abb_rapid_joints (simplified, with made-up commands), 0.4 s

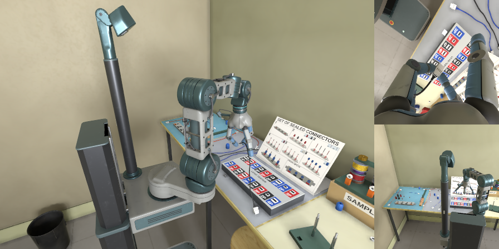R joints 49 -79 -9 115 5 70 32, 432 11 260, 7 1 -100, 99 -11 6, 14, tips 0 -17 156, 105 0 152, 0 17 156, -98 0 155. Torso joints 592. Base. Camera -75 -686 731, 31 86 -40, 93 -36 -5
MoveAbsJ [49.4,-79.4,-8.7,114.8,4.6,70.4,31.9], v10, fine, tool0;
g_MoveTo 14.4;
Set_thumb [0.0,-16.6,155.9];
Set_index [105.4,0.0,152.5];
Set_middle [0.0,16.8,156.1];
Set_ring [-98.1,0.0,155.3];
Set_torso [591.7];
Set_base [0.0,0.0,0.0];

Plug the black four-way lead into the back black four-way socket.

MoveAbsJ [47.1,-91.4,-19.7,110.1,46.2,71.3,30.3], v300, fine, tool0;
g_MoveTo 0.4;
Set_thumb [0.0,3.8,143.8];
Set_index [105.2,0.0,152.5];
Set_middle [0.0,-14.0,134.4];
Set_ring [-97.6,0.0,155.5];
Set_base [0.1,0.0,0.0];
